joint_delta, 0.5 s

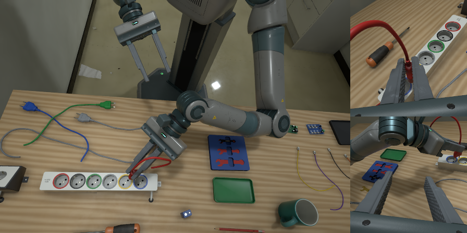R joints 92 24 -100 134 -150 42 90, 461 157 238, 27 84 -48, 82 -46 -34, 60. L joints 33 45 -34 120 24 -73 -138, 703 297 117, 80 -6 -59, -8 -100 0, 13. Torso joints 685. Camera 788 401 729, -45 -19 -87, -63 76 16

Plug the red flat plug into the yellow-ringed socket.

R500500500501500500500500 L503467476435467546490488
